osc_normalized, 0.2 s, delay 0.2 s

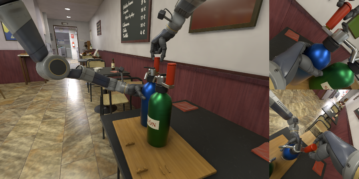R 612 -42 353, 0 0 -100, 23 97 0, 20, tips 15 22 124, 15 72 125, 6 43 74, -10 41 66, -21 39 59. L 560 -56 174, -18 -96 -21, -98 18 0, 87, tips 16 8 123, 21 -94 125, 4 -94 127, -12 -94 123, -28 -92 108. Base. Camera 33 -382 409, 73 61 -32, 65 -76 2

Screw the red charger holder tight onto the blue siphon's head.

[0.005, 0.003, -0.001, 0.003, -0.010, 0.346, 0.58, 0.000, 0.000, 0.000, 0.000, 0.000, 0.000, 0.000, 0.000, 0.000, 0.000, 0.000, 0.000, 0.000, 0.000, 0.000, 0.000, 0.000, 0.000, 0.000, 0.000, 0.000, -0.49, 0.000, 0.000, 0.000, 0.000, 0.000, 0.000, 0.000, 0.000, 0.000, 0.000, 0.000, 0.000, 0.000, 0.000, 0.000, 0.000, 0.000, 0.000]
